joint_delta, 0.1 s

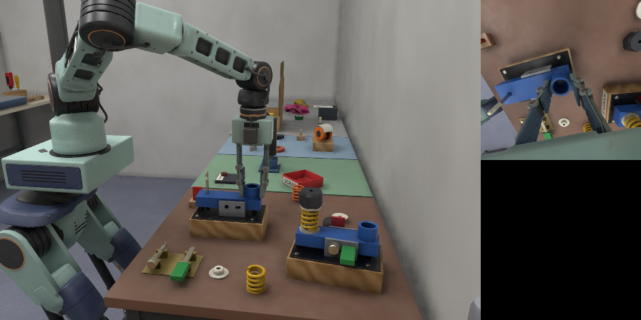R joints -129 -61 -104 112 -66 68 -37, 478 19 121, -1 0 -100, 100 0 -1, 38. Torso joints 329. Base. Camera 603 -909 483, -16 94 -29, 99 16 -1

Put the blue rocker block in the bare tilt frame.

R495495496492506508493486 B500500500
